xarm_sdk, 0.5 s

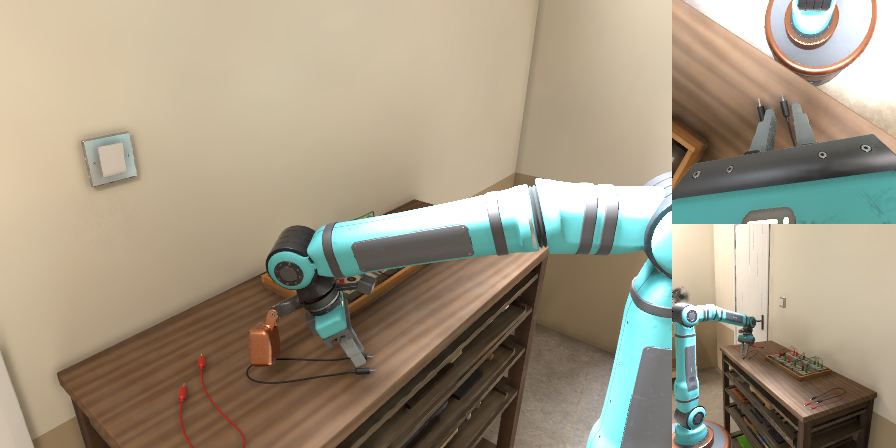R 415 277 48, -22 -39 -89, -87 49 0, 24. Base. Camera -187 695 632, 77 -48 -41, -54 -84 -1
arm.set_servo_cartesian([415.1, 277.3, 48.2, -179.8, -26.7, -119.3])
arm.set_gripper_position(182)
base.move(0.0, 0.0, 0.0)

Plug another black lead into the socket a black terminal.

arm.set_servo_cartesian([415.5, 275.9, 15.5, -180.1, -27.2, -118.2])
